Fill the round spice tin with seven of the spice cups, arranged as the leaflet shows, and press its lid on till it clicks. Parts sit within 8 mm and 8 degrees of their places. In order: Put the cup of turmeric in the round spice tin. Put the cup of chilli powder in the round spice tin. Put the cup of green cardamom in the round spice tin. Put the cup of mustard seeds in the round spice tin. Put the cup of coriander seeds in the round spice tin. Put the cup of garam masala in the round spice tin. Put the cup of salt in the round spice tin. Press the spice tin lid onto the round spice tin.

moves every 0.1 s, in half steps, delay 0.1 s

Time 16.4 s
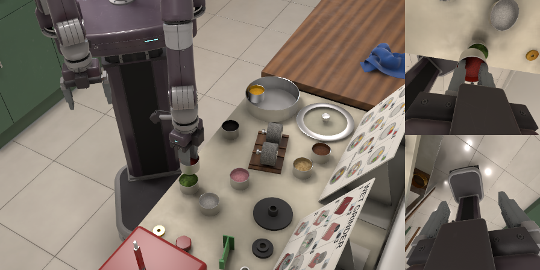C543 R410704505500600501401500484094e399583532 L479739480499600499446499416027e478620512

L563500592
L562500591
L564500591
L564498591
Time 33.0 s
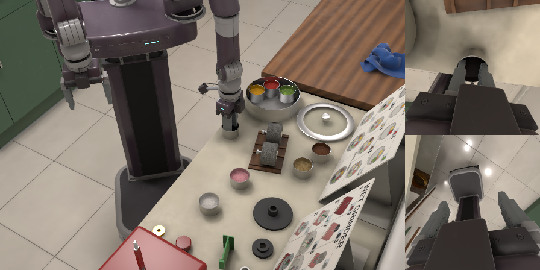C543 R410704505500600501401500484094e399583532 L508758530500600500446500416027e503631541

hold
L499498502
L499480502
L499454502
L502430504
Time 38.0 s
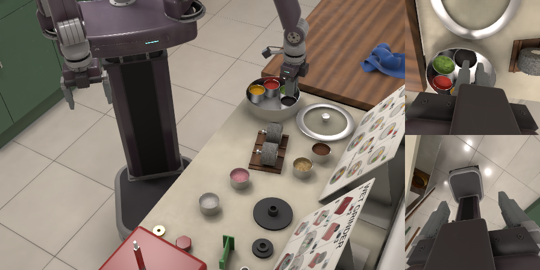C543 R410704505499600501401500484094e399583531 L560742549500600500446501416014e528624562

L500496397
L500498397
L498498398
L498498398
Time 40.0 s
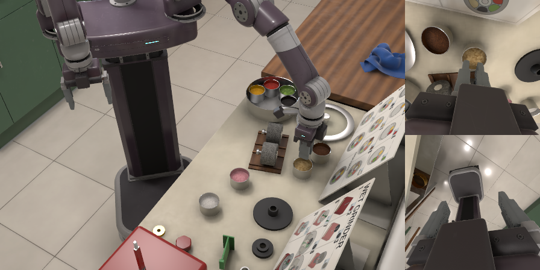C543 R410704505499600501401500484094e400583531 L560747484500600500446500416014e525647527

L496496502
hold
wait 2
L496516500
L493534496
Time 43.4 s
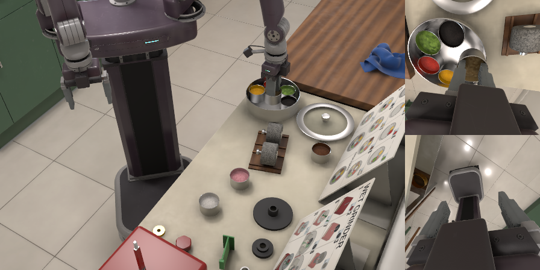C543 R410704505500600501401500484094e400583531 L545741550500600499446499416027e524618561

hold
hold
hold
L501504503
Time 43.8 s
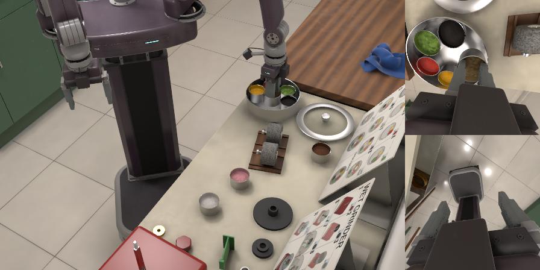C543 R410704505499600501401500484094e400583531 L544742550500600500446500416027e524619560

L502512504
L502522501
L500532500
L501540498
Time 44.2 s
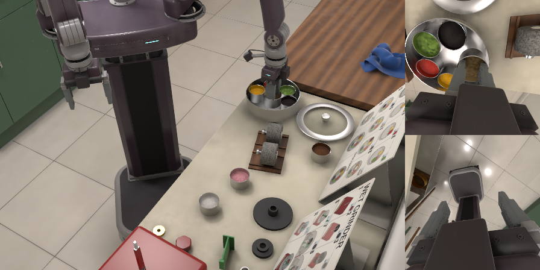C543 R410704505500600501401500484094e400583531 L545745551500600500446500416027e526621560

L502542497
L503534495
L503524495
L502516497
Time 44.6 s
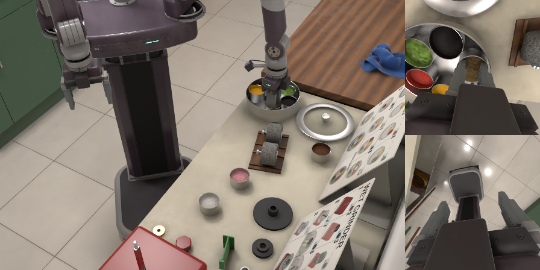C543 R411704505500600501401500484094e400583531 L546754550500600500446500416027e529629558

L500508500
hold
hold
hold
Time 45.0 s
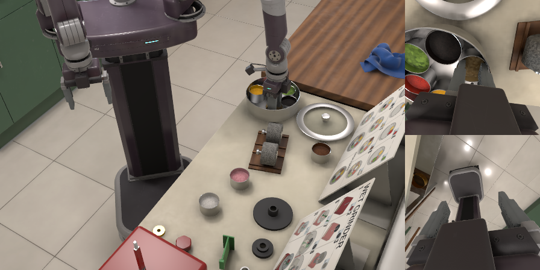C543 R410704505500600501401500484094e400583531 L546756549500600500446500416027e530632558

L497500501500500500490
L497500501500500500490
L499500502500502500490
hold
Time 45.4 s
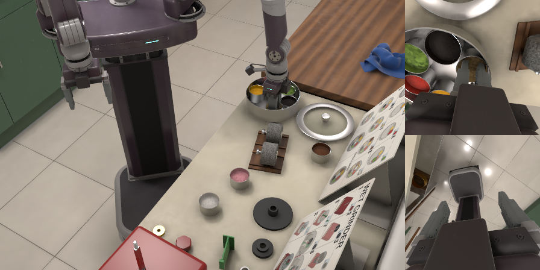C543 R411704505499600501401500484094e400583531 L546757549500600500446500416017e530632558

L497486501
L497464501
L501444494
L508432484
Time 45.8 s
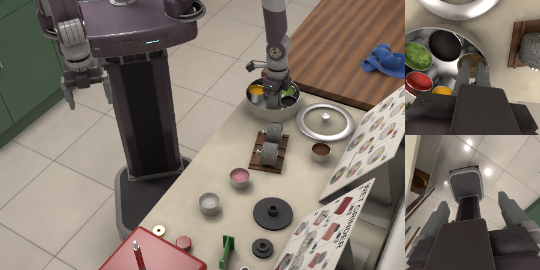C543 R411704505499600501401500484094e400583531 L546752549500600500446500416015e529629558

L520440463
L536464437
L546484420
L549494415
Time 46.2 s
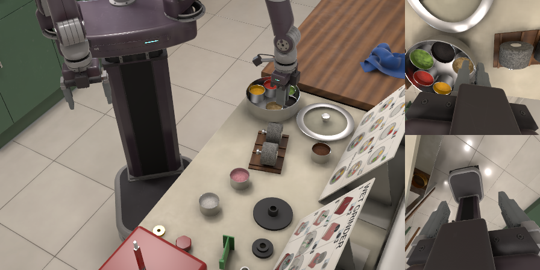C543 R410704505500600501401500484094e400583531 L552742539500600500446500416015e526621555

L547496414
L545496418
L547496419
L548496417
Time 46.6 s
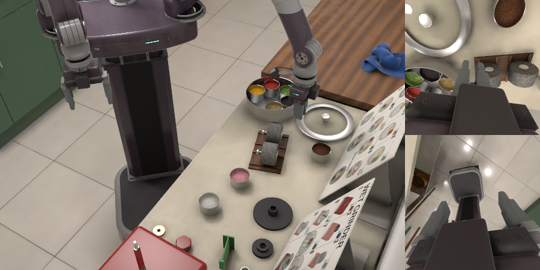C543 R411704505500600501401500484094e400583531 L563742520499600501446500416015e529627546

L545502418
L545508422
L536516437
L522526460
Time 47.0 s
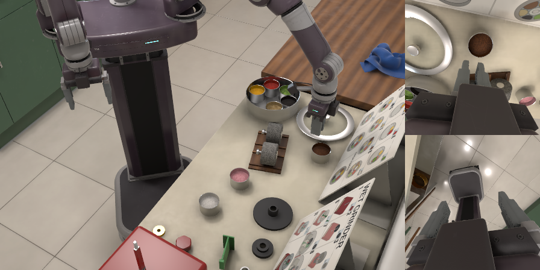C543 R411704505500600501401500484094e400583531 L573743503499600501445500416015e533638537

L511524478
L504510493
L500500500
hold
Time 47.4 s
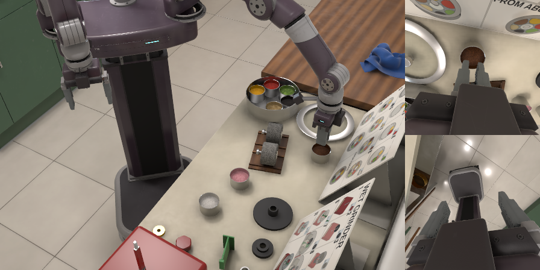C543 R411704505499600501401500484094e399583531 L576747498499600500445500416015e535647534

hold
L500516500
L500534500
L499540502501498498500
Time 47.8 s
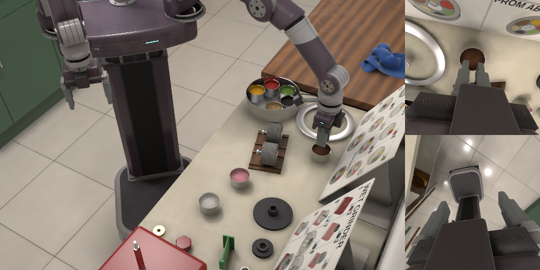C543 R410704505500600501401500484094e400583531 L576750498499600500445500416015e535648534

Re501502498 L497536501e497542501
L497528501
L496518502498502499513
L498508503
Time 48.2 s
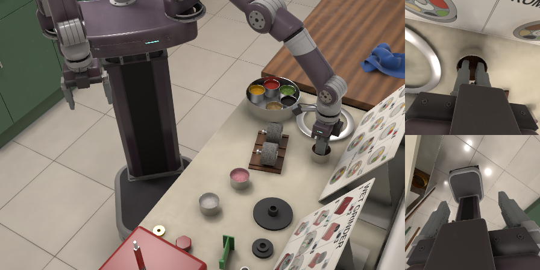C543 R411704505499600501401500484094e400583531 L576758498500600500446500416015e534657534

hold
hold
L499496502
L499478502
L499452502
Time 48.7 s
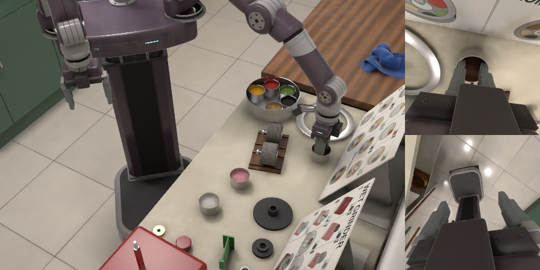C543 R410704505499600501401500484094e400583531 L576758498500600500445500416027e535657534

L496424502
L494408506
L480412525
L464430548
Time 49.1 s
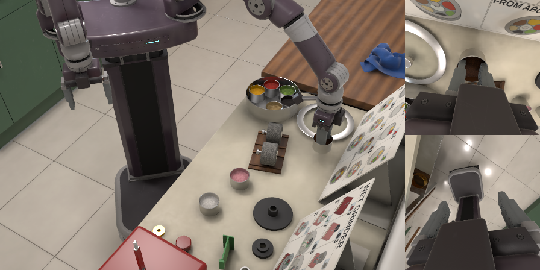C543 R410704505499600501401500484094e400583531 L576745498501600499445500416027e534644535

L451456569
L442480580
L438492586
L437496588
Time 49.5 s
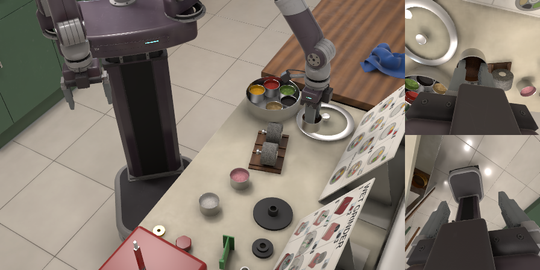C543 R410704505499600501401500484094e400583531 L567735511501600499445500416027e528627542

L436498585
L436498585
L438498586
L437500588
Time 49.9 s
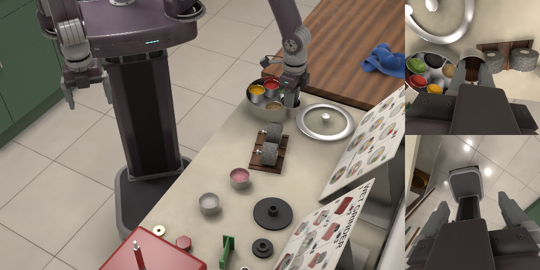C543 R410704505499600501401500484094e400583531 L554735529501600499445500416027e523618551

L438500586
L439500585
L442510580
L447522571
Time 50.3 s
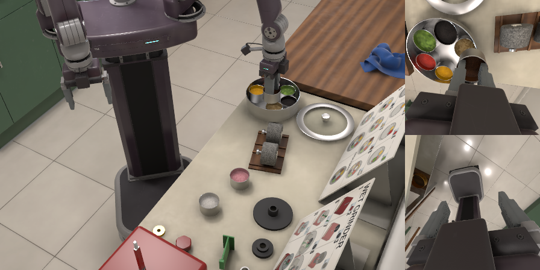C543 R410704505499600501401500484094e400583531 L541735548501600499446500416026e518612561

L465532546
L482536522
L492524509
hold
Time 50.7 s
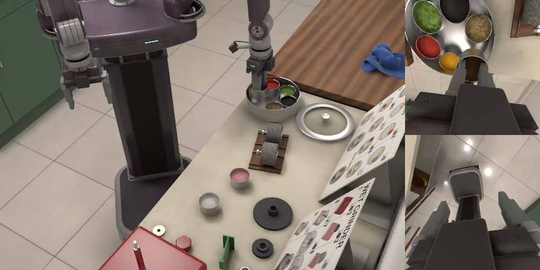C543 R410704505500600501401500484094e400583531 L534741558500600500446500416026e520616564

L499498502
hold
hold
L499502502
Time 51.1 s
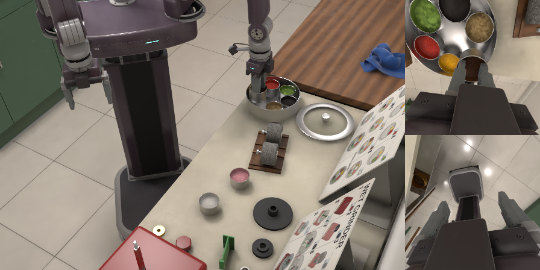C543 R410704505499600501401500484094e400583531 L534742558500600500446500416026e520617564

L502508501
L502510501
L499508502
L499508502
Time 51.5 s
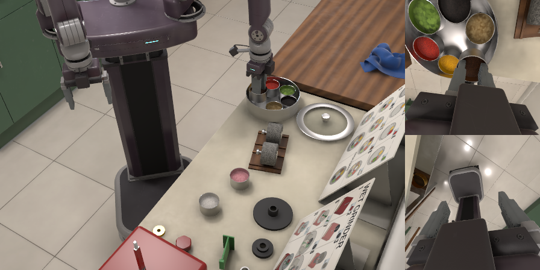C543 R410704505499600501401500484094e400583531 L534744558500600500446500416026e521618564

L497508501
L497510501
L499510502
Re500498500 L499508502e496512502
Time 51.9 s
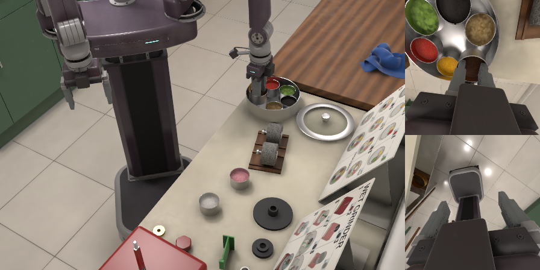C543 R410704505500600501401500484094e400583531 L534746558500600500446500416026e522620564

L497508501e493512503
Re500502500 L497508501e495512501
L497510501e497512501
Re500502500 L498508499e497512501
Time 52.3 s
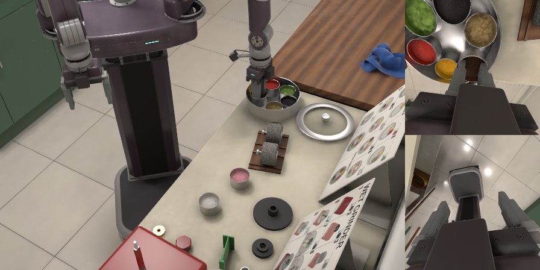C543 R410704505499600501401500484094e400583531 L534749558500600500446500416026e521623564

L497508501
L498508499
L496510500
L496508500
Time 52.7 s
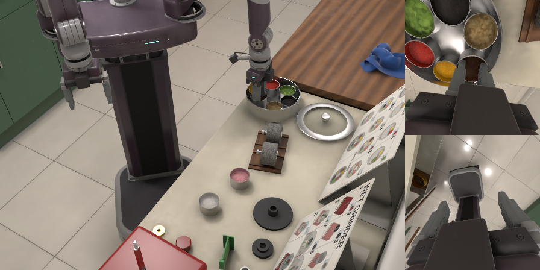C543 R410704505499600501401500484094e399583531 L534751558500600500446500416026e521625564

L497508501
L497510501
L497510501
L497508501
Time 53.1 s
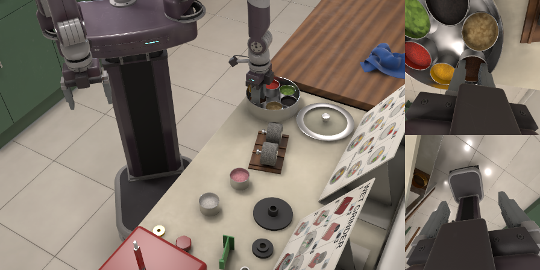C543 R410704505499600501401500484094e399583531 L534754558500600500446500416026e522628563

L497508501
L499508502
L499506502
L499504502
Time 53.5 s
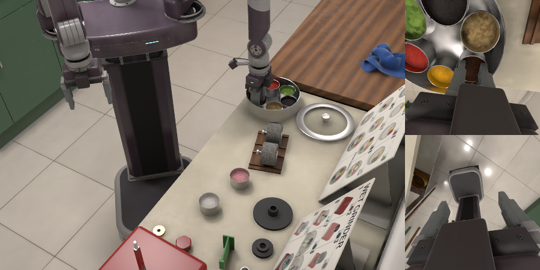C543 R410704505499600501401500484094e399583531 L534756558500600500446500416026e523630563

L499498502
hold
hold
hold
hold
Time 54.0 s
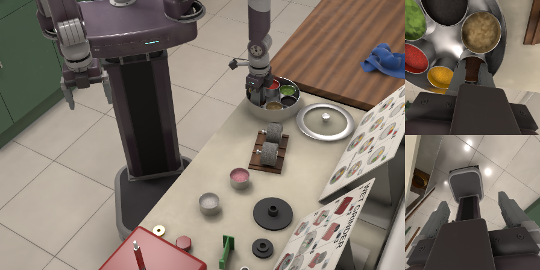C543 R410704505499600501401500484094e399583531 L534756558500600500446500416026e523630563

hold
L498498499500500500490
L498498499500500500490
hold
Re502500501 L497480501e501482498
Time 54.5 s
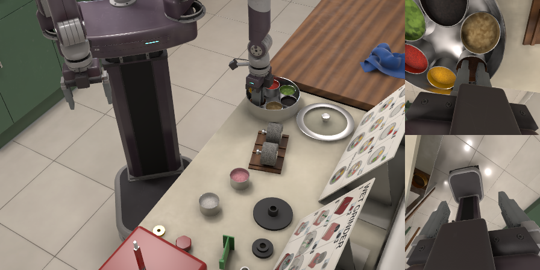C543 R410704505499600501401500484094e399583531 L534756558500600500446500416016e523630563

Re499500502 L497454498e505456496
Re501500503 L484450472e498450473
Re501500503 L470460437500498500497e484460446
Re499500502 L460476415e477478425
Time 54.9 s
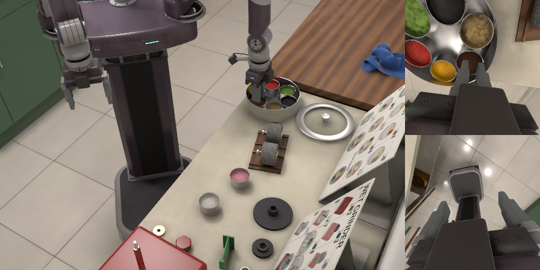C543 R410704505499600501401500484094e399583532 L533749555501600500446500416016e523623560

Re499500502 L457490409e474490419
Re499500502 L458498407e476498413
Re499500502 L459498402e468500410
Re499500502 L457496397e457502420
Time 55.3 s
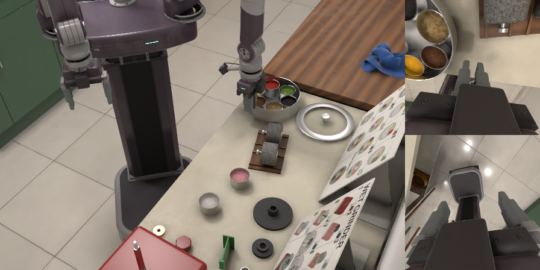C543 R410704505499600501401500484094e399584532 L524747537501600500446500416013e520620541

L457496394e443504440
Re500500496 L457496394e434510458
L457494394
L452496394
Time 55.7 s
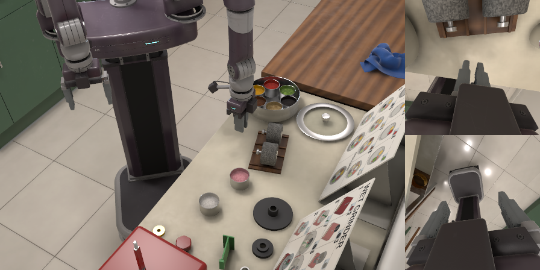C543 R410704505499600501401500484094e399584532 L515747515500600501446501416013e509621527

L452500398
L455498398
L455498398
L452498398
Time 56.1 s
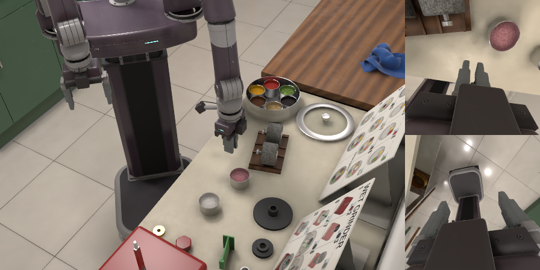C543 R410704505499600501401500484094e399583532 L506747493501600501446501416013e498625518

L452498398
L455498400
L456498403
L461498413
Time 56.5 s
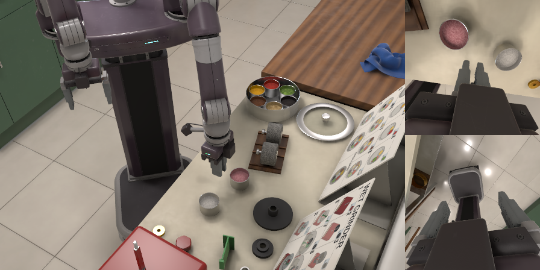C543 R410704505500600501401500484094e399583532 L496747471501600501446501416013e490633510

L469498432
L477498453
L489498479
hold
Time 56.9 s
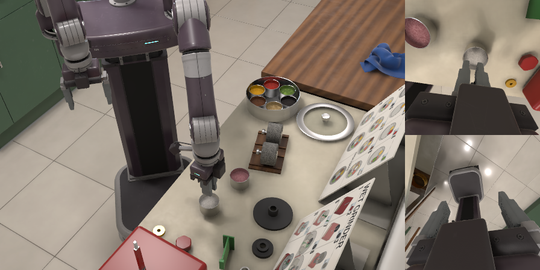C543 R410704505500600501401500484094e399583532 L489747455500600501446501416013e485642506

hold
hold
hold
hold
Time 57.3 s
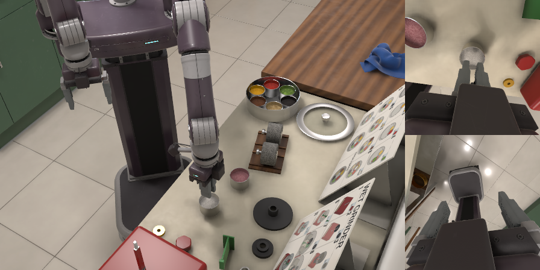C543 R410704505500600501401500484094e399583532 L489747455500600500446500416013e485642506

L502500501
hold
hold
hold
L497516505
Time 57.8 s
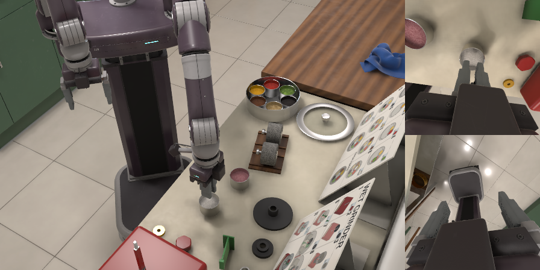C543 R410704505500600501401500484094e399583532 L489747454500600500446500416013e485643506

L496534507
L497540505
L499536502
L499528502
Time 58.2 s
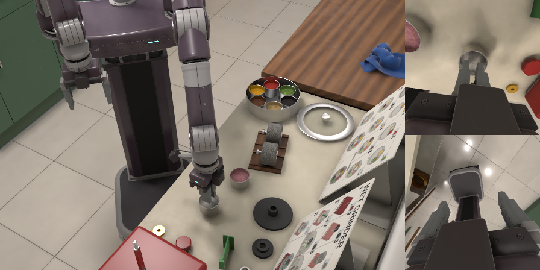C543 R410704505500600501401500484094e399583532 L489754455500600500446500416013e485648505

L501518503500500500515
L499508502
L499502502
hold
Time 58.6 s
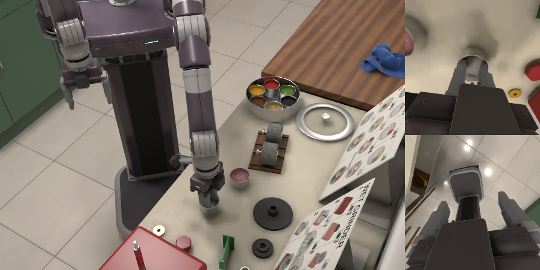C543 R410704505500600501401500484094e399583532 L489758455500600501446501416027e485652505

L499498502
L499476502
L501448503
L501420503
L502406508
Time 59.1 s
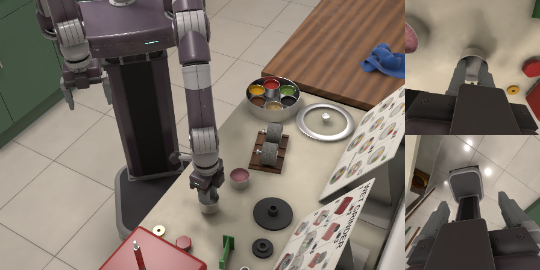C543 R410704505500600501401500484094e399583532 L489753455500600501446501416026e485647505

L515414533
L531432561500500500500
L541462583
L548484595
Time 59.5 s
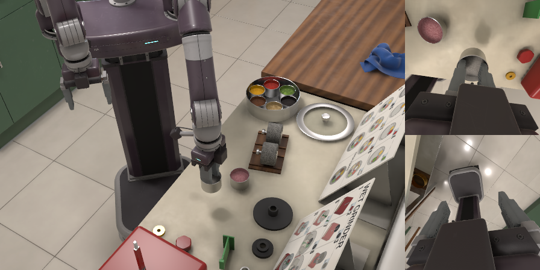C543 R410704505500600501401500484094e399583532 L492736461500600499446500416026e487628510

L551496597
L550498598
L549498597
L549498600
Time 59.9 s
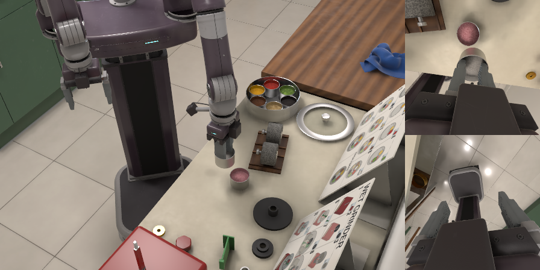C543 R410704505500600501401500484094e399583532 L503734481500600499446499416027e494618518

L549498600
L549498600
L550498598
L550500598
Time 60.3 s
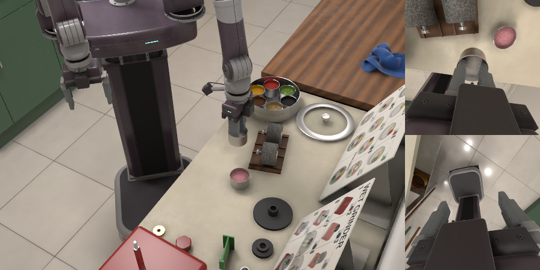C543 R410704505500600501401500484094e399583532 L514734502500600499446499416027e503612527

L549500600
L549498600
L547498599
L548498602
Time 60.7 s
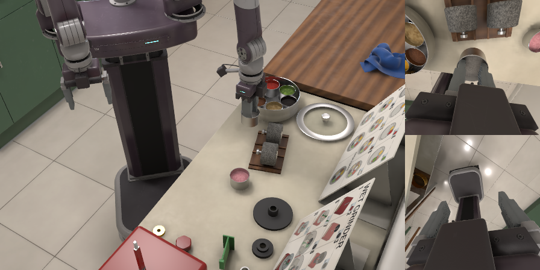C543 R410704505500600501401500484094e399583532 L525734522500600499446499416027e513610538

L549498600
L549498600
L547498599
L547500599
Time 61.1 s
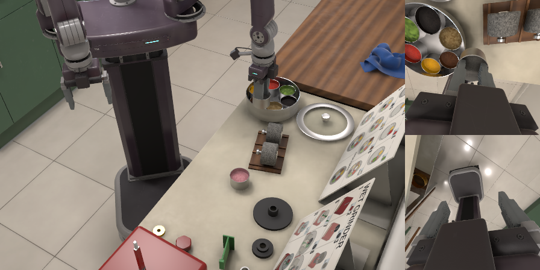C543 R410704505500600501401500484094e399584532 L535734543500600499446500416027e524608551

L546510594
L542520584
L527530556
L512536531
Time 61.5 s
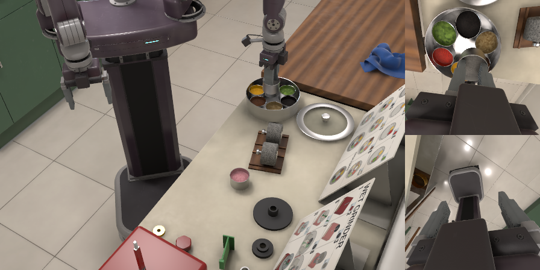C543 R410704505500600501401500484094e399584532 L545737562500600500446500416027e533611566

L503522511
L501506503e498508503
Re500500500 Le492502502
L498496503500500500500
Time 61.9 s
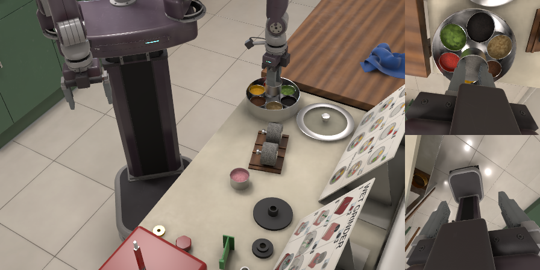C543 R411704505499600501401500484094e399584532 L547742565500600500446500416027e536616568

hold
hold
hold
L497498501
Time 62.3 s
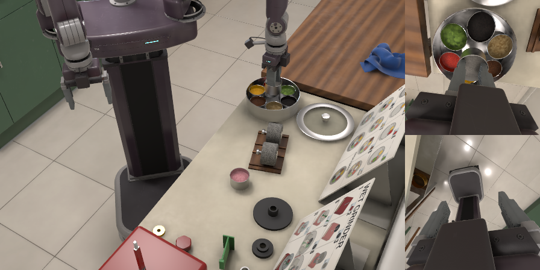C543 R411704505499600501401500484094e399584532 L547742565500600500446500416027e535616569

L496500500
L497504498
L497506498
L498508499
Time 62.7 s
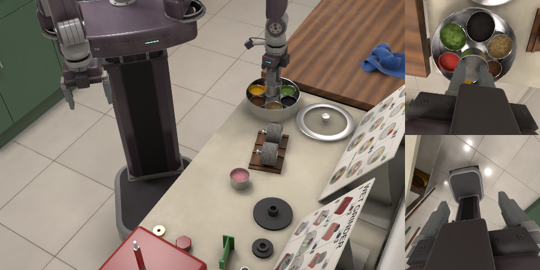C543 R410704505499600501401500484094e399584532 L547743565500600500446500416027e536616568

L498508499
L497508501
L497508501
Re499500502 L497510501e516508496
